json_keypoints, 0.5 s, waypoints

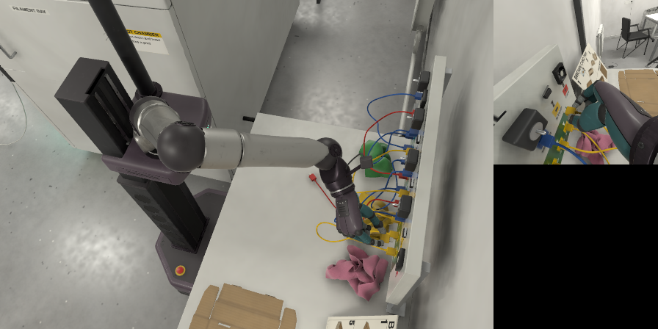R 700 -141 308, 74 -3 -67, -4 -100 0, 5, tips 15 34 124, 15 62 125, 7 45 63, -11 43 56, -22 42 51. Base. Camera 635 -531 1276, -27 45 -85, 94 30 -14
{"arm": {"points": [611.2, -137.2, 388.2, 700.7, -128.3, 307.8, 699.7, -152.8, 307.8], "thumb": [15.0, 33.8, 124.4], "index": [15.3, 61.8, 125.4], "middle": [7.0, 44.8, 62.6], "ring": [-10.5, 43.0, 55.8], "little": [-21.8, 42.0, 50.9]}, "base": [0.0, 0.0, 0.000]}

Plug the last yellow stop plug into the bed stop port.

{"arm": {"points": [635.3, -138.2, 391.9, 722.1, -130.3, 308.7, 721.2, -150.3, 308.3], "thumb": [16.0, 41.7, 122.3], "index": [16.9, 53.8, 123.3], "middle": [6.9, 44.9, 62.6], "ring": [-10.7, 43.3, 55.6], "little": [-21.0, 41.1, 51.4]}}
